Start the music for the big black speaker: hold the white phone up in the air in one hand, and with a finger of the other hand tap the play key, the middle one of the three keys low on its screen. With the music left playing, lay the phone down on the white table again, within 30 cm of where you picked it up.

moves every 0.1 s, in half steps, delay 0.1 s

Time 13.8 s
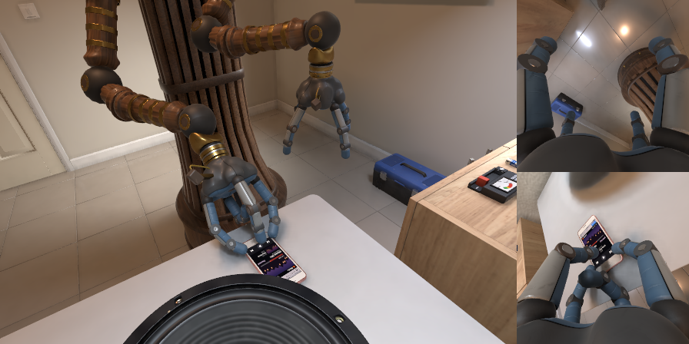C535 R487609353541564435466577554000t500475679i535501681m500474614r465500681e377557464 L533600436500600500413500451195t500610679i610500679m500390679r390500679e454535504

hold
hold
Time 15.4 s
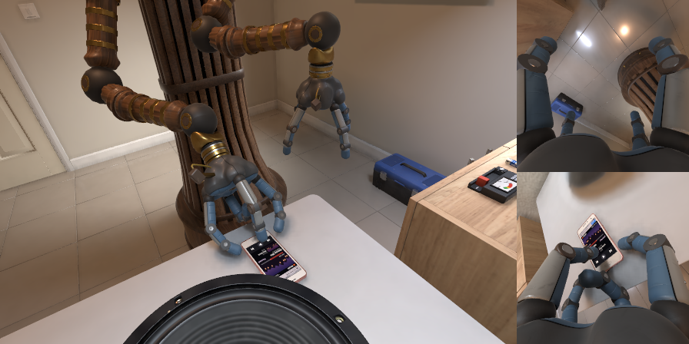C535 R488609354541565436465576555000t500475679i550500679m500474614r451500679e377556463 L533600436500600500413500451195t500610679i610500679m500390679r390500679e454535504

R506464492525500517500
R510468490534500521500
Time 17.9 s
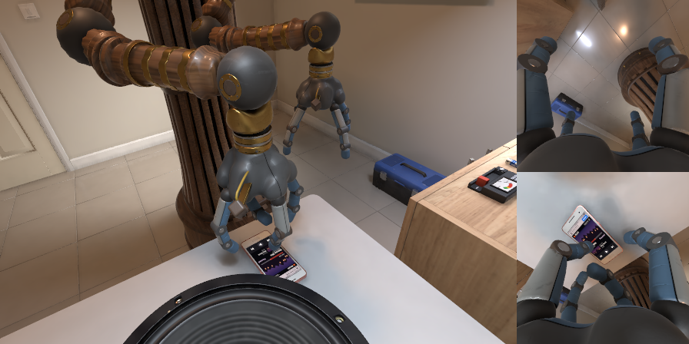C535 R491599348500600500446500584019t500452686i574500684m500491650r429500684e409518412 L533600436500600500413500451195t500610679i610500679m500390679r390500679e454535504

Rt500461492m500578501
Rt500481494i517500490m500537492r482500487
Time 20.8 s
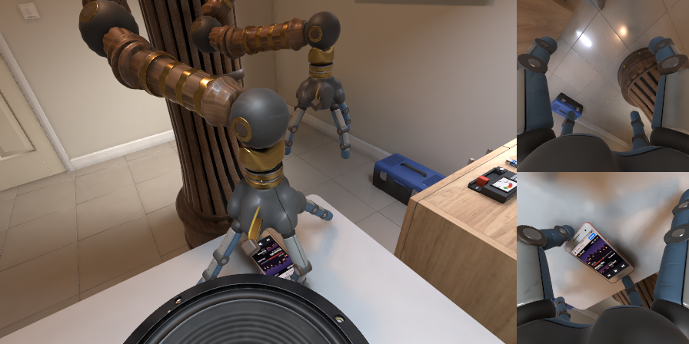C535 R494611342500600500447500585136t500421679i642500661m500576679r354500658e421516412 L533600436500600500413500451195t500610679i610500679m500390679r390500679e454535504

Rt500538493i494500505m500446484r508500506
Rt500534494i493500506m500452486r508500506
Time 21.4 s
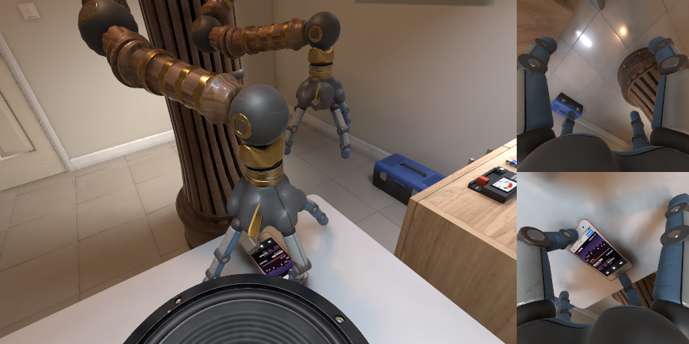C535 R494609342500600500447500585114t500430678i632500669m500563678r368500668e421515412 L533600436500600500413500451195t500610679i610500679m500390679r390500679e454535504

Ri495500503r508500505 L496496495497504500500
R499506504r509500505 L491490485493508500500
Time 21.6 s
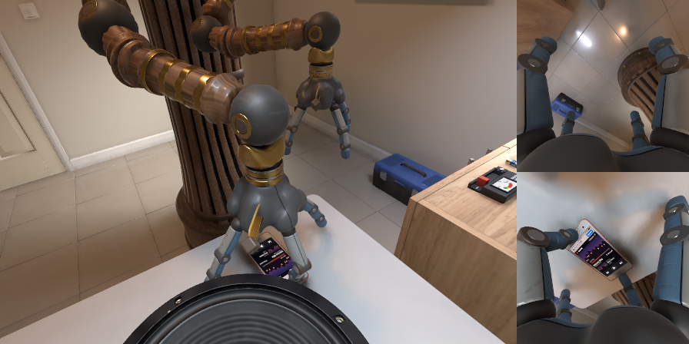C535 R494609342500600500447500585114t500430678i630500670m500563678r373500671e421515412 L533600436500600500413500451195t500610679i610500679m500390679r390500679e454535504

R499502504i498500501r509500504 L483480469488518499500
R499498504i497500501r507500504 L472470451481528498500
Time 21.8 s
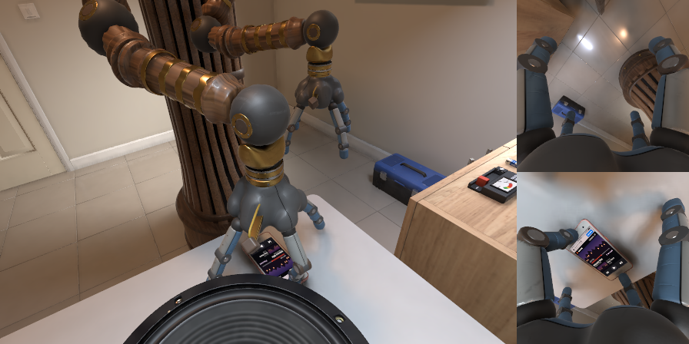C535 R494609342500600500447499585114t500430678i626500672m501563678r379500674e421515412 L532598433500600497411499455195t500610679i610500679m500390679r390500679e454535504

R499484504 L463462436476536499500
R499466504i496500502 L459456428473542499500
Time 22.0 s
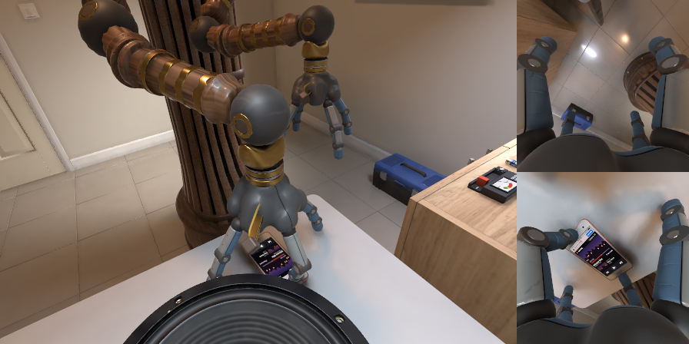C535 R494609342499600501447499585114t500430678i625500673m501563678r383500676e421515412 L528595426500599489406496466195t500610679i610500679m500390679r390500679e453535505

R502442504i495500503 L460454424471544498500
R504424505 L458456423468544498500
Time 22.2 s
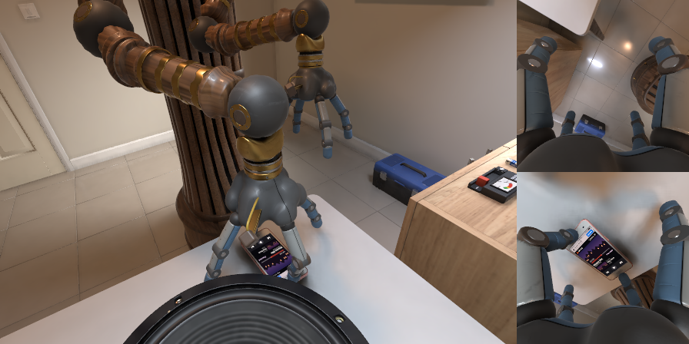C535 R494605342500600500447500585114t500430678i623500674m501563678r384500677e419515412 L523590418498598479402494483195t500610679i610500679m500390679r390500679e452535506

R505404506 L458456423468544498500
R507390510 L461456422468544498500
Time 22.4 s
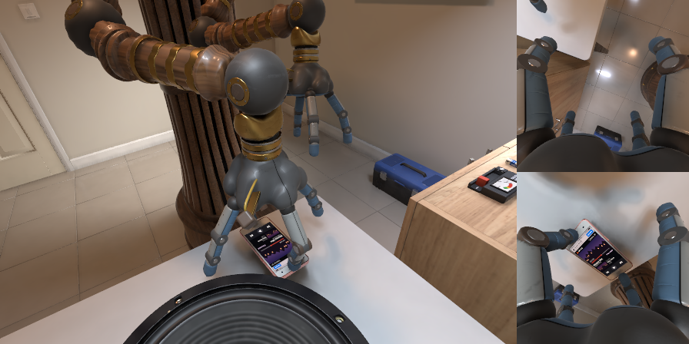C535 R495596342500600500447500585114t500430678i620500676m501563678r384500677e416514410 L518585408494595469400494501195t500610679i610500679m500390679r390500679e452535506

R509384512 L463458426470542500500
R511388511e498458476 L466462433473538499500
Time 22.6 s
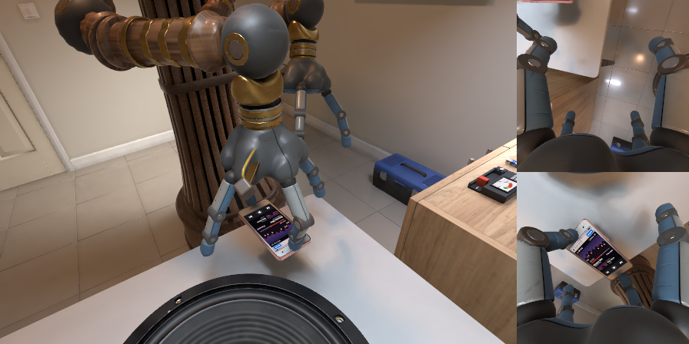C535 R495584343500600499447501585114t500430678i619500676m501563678r384500677e413512409 L514580399489591461402496518195t500610679i610500679m500390679r390500679e454535505

R510410510 L475470448477530500500
R507436508 L482478464484520501500e509490482
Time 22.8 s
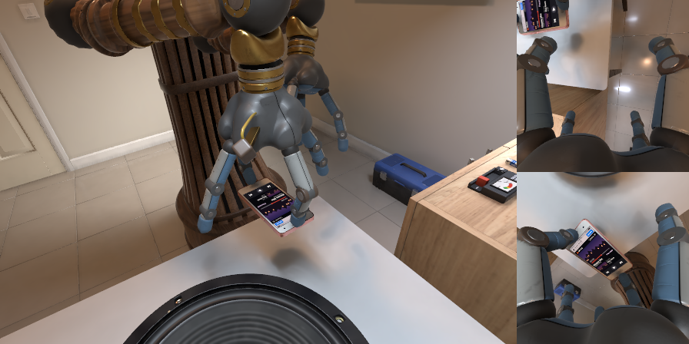C535 R497572344500600499447501585114t500430678i619500676m501563678r384500677e412508406 L510576392483587455405498532195t500610679i610500679m500390679r390500679e455535503

R505464506 L492488481492510501500
R502484504 L498494496494504501500
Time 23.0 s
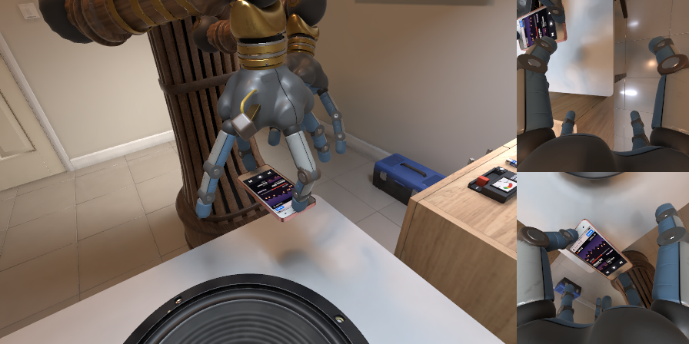C535 R497567344500600499447500585114t500430678i619500676m501563678r384500677e411505405 L508574388480585452407500538195t500610679i610500679m500390679r390500679e456534502

L500498503
hold
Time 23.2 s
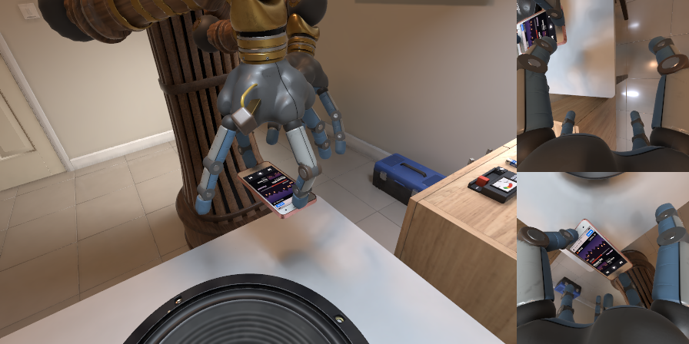C535 R497566345500600500447500585114t500430678i619500676m501563678r384500677e412505404 L508574388480585451408500538195t500610679i610500679m500390679r390500679e456534501

hold
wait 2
R500496503 L502498507
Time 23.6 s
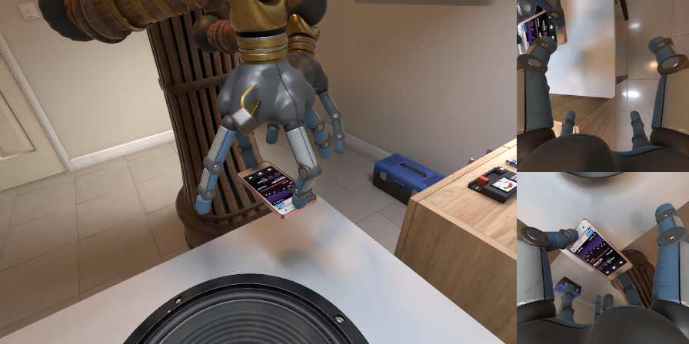C535 R497566345500600500447500585114t500430678i619500676m501563678r384500677e412505404 L508574388480585451408500538195t500610679i610500679m500390679r390500679e456534502

hold
hold
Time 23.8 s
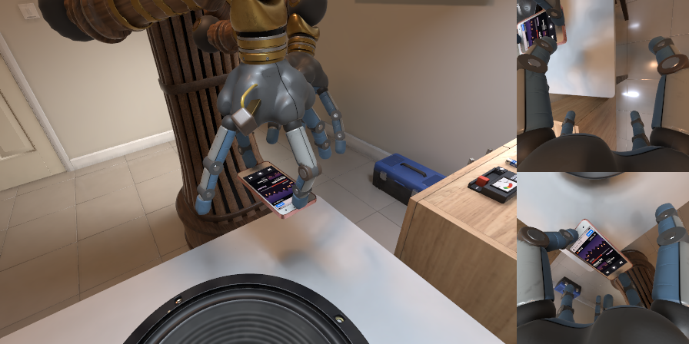C535 R497566345500600500447500585114t500430678i619500676m501563678r384500677e412505404 L508574388480585451408500538195t500610679i610500679m500390679r390500679e456534502

L499500502
L495502491
L490506477
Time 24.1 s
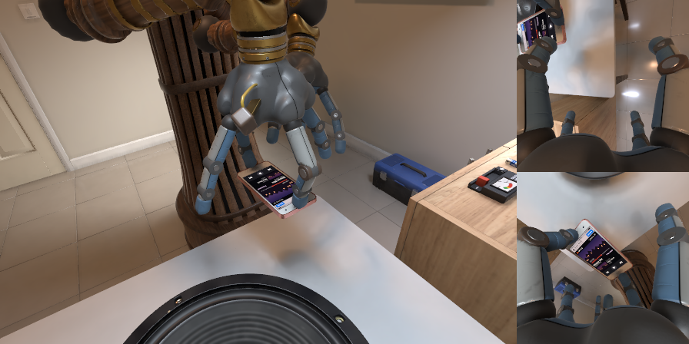C535 R497566345500600500447500585114t500430678i619500676m501563678r384500677e412505404 L508574388480585451408500538195t500610679i610500679m500390679r390500679e456534502

L483512459
L479516446
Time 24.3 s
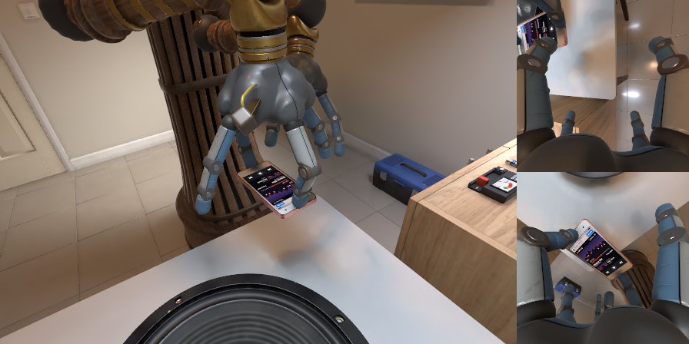C535 R497566345500600500447500585114t500430678i619500676m501563678r384500677e412505404 L507575386480585451408500538195t500610679i610500679m500390679r390500679e456534501

L479516451
L484514465
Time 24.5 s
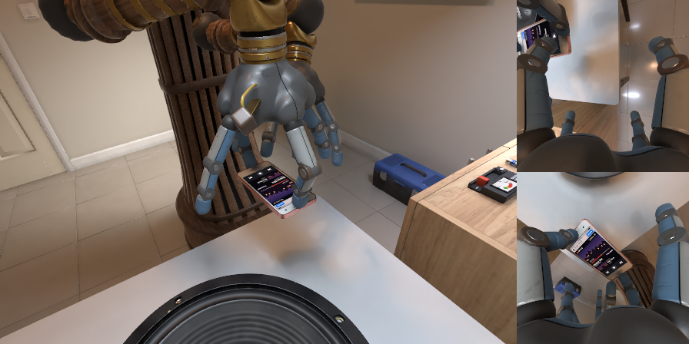C535 R497566345500600500447500585114t500430678i619500676m501563678r384500677e412505404 L504577379479585451408500538195t500610679i610500679m500390679r390500679e457532498

L493510482
L496508495
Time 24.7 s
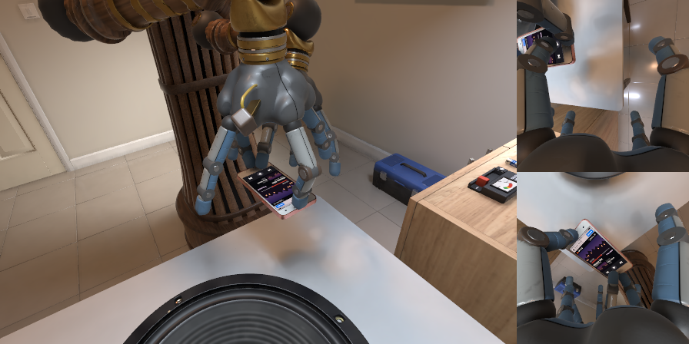C535 R497566344500600500447500585114t500430678i619500676m501563678r384500677e412505404 L502579375480585451408500538195t500610679i610500679m500390679r390500679e458530496

L499510502
L500512503
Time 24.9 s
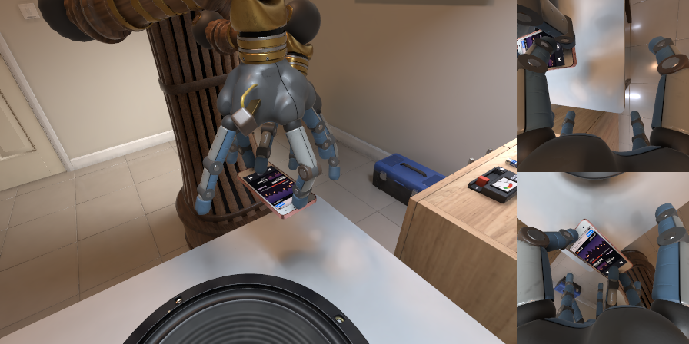C535 R497566345500600500447500585114t500430678i619500676m501563678r384500677e412505404 L502580374480585451408500538195t500610679i610500679m500390679r390500679e458530495

L500510503
L500508503
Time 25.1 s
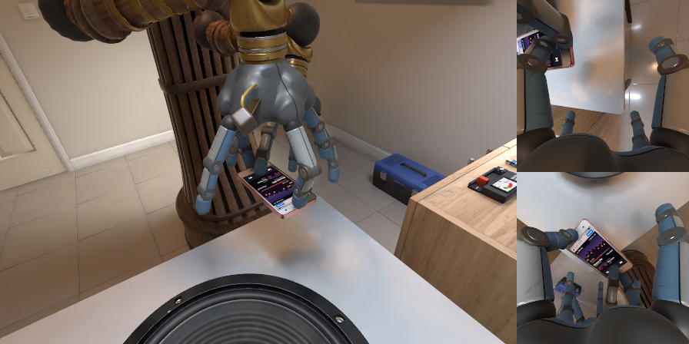C535 R497566345500600500447500585114t500430678i619500676m501563678r384500677e412505404 L502582374480585451408500538195t500610679i611500678m500390679r390500679e458531496

L500506503i497500501
L500502503
